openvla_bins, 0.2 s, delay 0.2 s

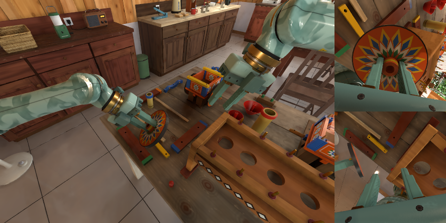R 149 -25 381, -38 65 66, 92 27 27, 41. L -61 46 459, 70 51 49, 71 -49 -51, 27. Base. Head 0 45. Camera 544, 0 -71 -71

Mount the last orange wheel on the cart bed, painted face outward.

92 128 134 129 114 141 96 127 128 128 128 129 127 0 128 128 128 128 128
